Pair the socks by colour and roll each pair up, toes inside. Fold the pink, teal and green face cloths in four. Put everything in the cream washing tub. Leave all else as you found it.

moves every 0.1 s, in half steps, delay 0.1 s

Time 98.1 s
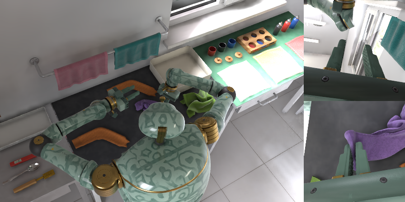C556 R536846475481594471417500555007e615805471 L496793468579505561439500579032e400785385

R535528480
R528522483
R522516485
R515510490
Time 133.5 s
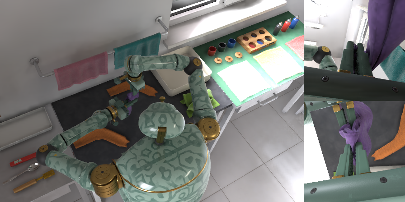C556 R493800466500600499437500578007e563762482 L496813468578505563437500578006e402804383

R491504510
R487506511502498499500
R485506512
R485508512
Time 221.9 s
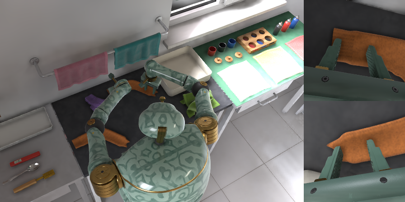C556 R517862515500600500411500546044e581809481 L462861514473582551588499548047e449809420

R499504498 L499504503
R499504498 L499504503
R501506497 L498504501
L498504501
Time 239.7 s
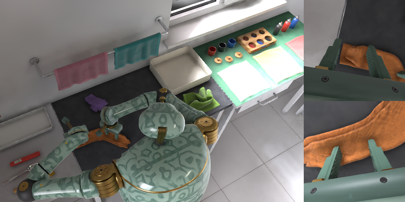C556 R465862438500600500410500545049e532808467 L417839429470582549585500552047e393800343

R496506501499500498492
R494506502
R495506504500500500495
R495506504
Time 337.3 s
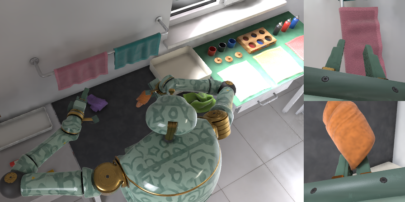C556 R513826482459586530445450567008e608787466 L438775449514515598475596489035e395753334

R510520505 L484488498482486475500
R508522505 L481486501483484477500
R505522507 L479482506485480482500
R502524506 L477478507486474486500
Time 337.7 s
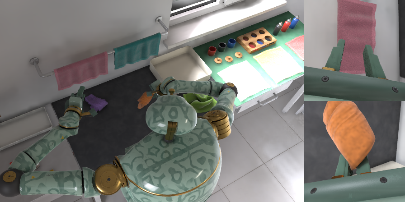C556 R515831484460586530445450567008e610788464 L434773449508525597494597475035e396747334

R500522506 L475474507486470492500
R498522505 L471470509488468496500
R498522505 L469468510487466499500
R498524505 L471468507487466499500
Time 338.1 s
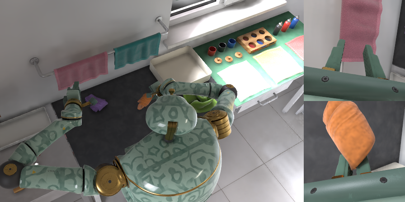C556 R515836485460586530445450567008e610790463 L429767451489534593506594467035e397740338

R496524506 L471468507487466499500
R496522506 L471468507489464498500
R498520505500502500500 L474472506489468498500
R500516504 L480476503490474497500e521452528
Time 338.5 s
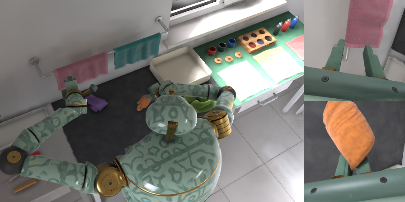C556 R514841487460586530445450567008e609793462 L423761453468542585517591461035e400730346

R499512503 L485480501493480498500
R498508501 L490486502496486500500
L494494500
hold
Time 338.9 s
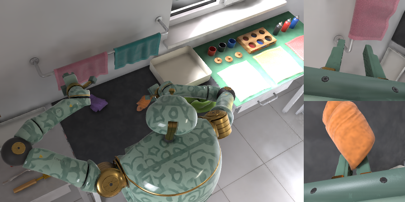C556 R514844487460586531446451568008e608794462 L420757453458547578523588459035e404722351

hold
hold
R498504505
R494510513
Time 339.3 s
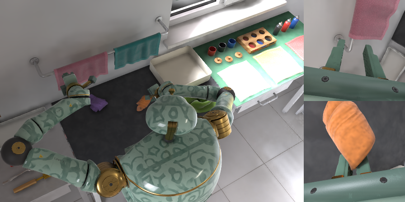C556 R514844487460586531445451568008e608794462 L420757453458547578523588459035e404722351

R489516521
R487520527501500502500
R485522529
R485524529
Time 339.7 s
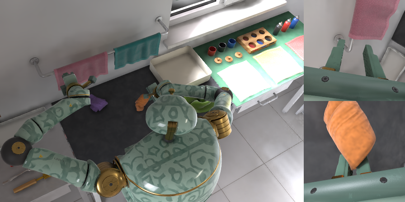C556 R511848492459586531446450568008e606795462 L420757453458547578523588459035e404722351

R484522530
R484522530
R484522530
R484520530
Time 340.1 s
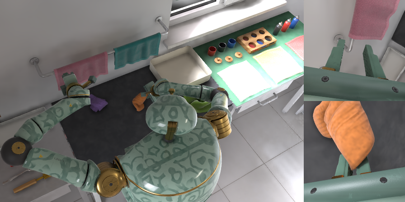C556 R508853498459586531446450568008e601797463 L420757453458547578523588459035e404722351

R484516532
R482514532
R482514532
R482514532
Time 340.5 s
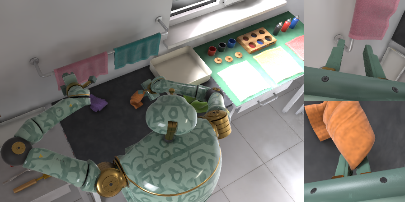C556 R504856505459586531446450567008e595799463 L420757453458547578523588459035e404722351

R481514533
R482512532
R487510527
R490506519
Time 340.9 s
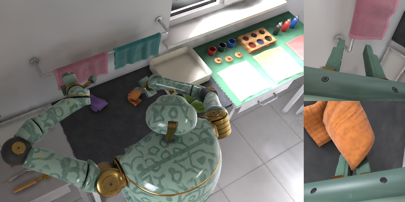C556 R500859512459586531446450567008e589799464 L420757453458547578523588459035e404722351

R495502510
hold
R500498500
hold
R500498500500502500510
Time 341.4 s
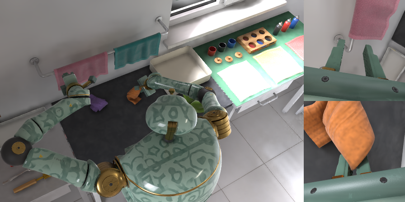C556 R499860514459586531446450567008e586799465 L420757453458547578523588459035e404722351

R499496503500502500508
R495496504500500500506
R496494506
R496494506500500500508
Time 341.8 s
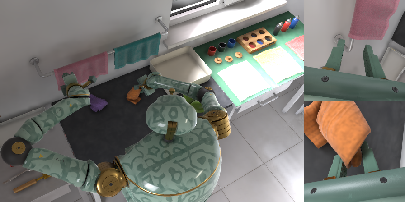C556 R498860515459586531446450568024e585799465 L420757453458547578523588459035e404722351

R496494506
R495496504500500500508
R495494504
R495494504
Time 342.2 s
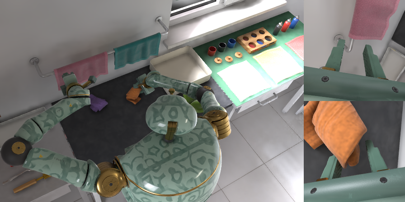C556 R498859516459586531446450568040e584799465 L420757453458547578523588459035e404722351

R499490503
R506488498
R511482496
R515476494
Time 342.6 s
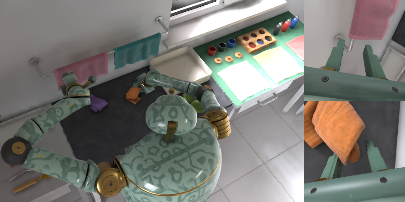C556 R498857516460586531446450568040e584798466 L420757453458547578523588459035e404722351

R524466495
R529458493
R535450491
R534448489
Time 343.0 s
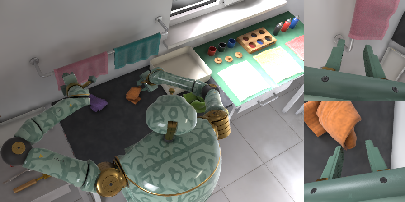C556 R503849515459586531446450568040e590795467 L420757453458547578523588459035e404722351

R525464493
hold
hold
hold
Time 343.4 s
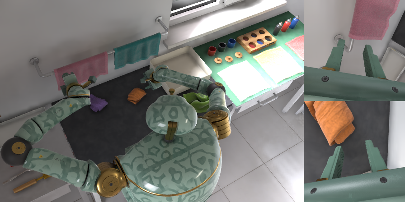C556 R507843514459586531446450568040e596792467 L420757453458547578523588459035e404722351

hold
hold
hold
R497488493503500501500
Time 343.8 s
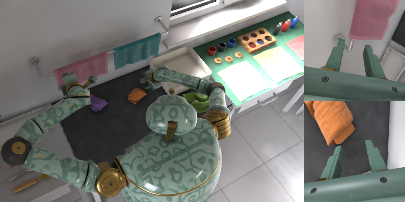C556 R507843514459586531446450568040e596792467 L420757453458547578523588459035e404722351

R497476486504502500500
R493458477507504502500
R489444470508506503497
R485430461510508505500
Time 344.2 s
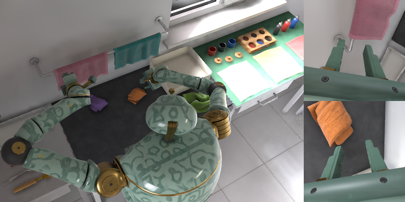C556 R506837510459584535448447567040e597791467 L420757453458547578523588459035e404722351

R485420454512510504500
R483416451512510504500
R480414454512510504500
R475416456515508505500
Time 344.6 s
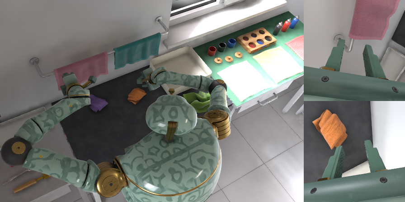C556 R502821501459580545454440565037e597788469 L420757453458547578523588459035e404722351

R469416458515508505500
R462418461515508505497
R456420463515508507497
R453420467516508509500
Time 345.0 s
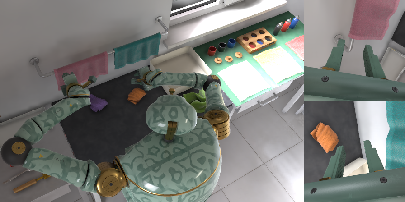C556 R495804493460572556460431561034e589784472 L420757453458547578523588459035e404722351

R449418468516508509500
R449420468515506507500
R447420469515506507500
R448420471516506509500
